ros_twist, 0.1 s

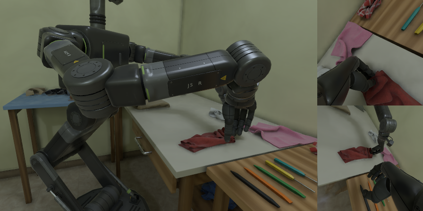R 573 -160 938, 0 0 -100, 8 100 0, 37, tips 15 21 124, 21 73 125, 4 73 125, -12 73 122, -28 75 109. L 594 130 822, -25 -12 -96, -87 -41 27, 2, tips 16 -35 125, 22 -52 126, 4 -52 126, -13 -48 122, -28 -49 109. Base. Camera 553 -667 1139, -34 90 -26, 93 36 4

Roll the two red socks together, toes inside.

right_twist: {linear: {x: 0.000, y: 0.000, z: 0.000}, angular: {x: 0.00, y: 0.00, z: 0.00}}
right_gripper: {position: 0.037}
right_thumb: {thumb_x: 0.000, thumb_y: 0.000, thumb_z: 0.000}
right_index: {index_x: 0.000, index_y: 0.000, index_z: 0.000}
right_middle: {middle_x: 0.000, middle_y: 0.000, middle_z: 0.000}
right_ring: {ring_x: 0.000, ring_y: 0.000, ring_z: 0.000}
right_little: {little_x: 0.000, little_y: 0.000, little_z: 0.000}
left_twist: {linear: {x: 0.000, y: 0.000, z: 0.000}, angular: {x: 0.00, y: 0.00, z: 0.00}}
left_gripper: {position: 0.000}
left_thumb: {thumb_x: -0.002, thumb_y: -0.009, thumb_z: -0.011}
left_index: {index_x: 0.000, index_y: 0.000, index_z: 0.000}
left_middle: {middle_x: 0.000, middle_y: 0.000, middle_z: 0.000}
left_ring: {ring_x: 0.000, ring_y: 0.000, ring_z: 0.000}
left_little: {little_x: 0.000, little_y: 0.000, little_z: 0.000}
cmd_vel: {linear: {x: 0.000, y: 0.000}, angular: {z: 0.00}}
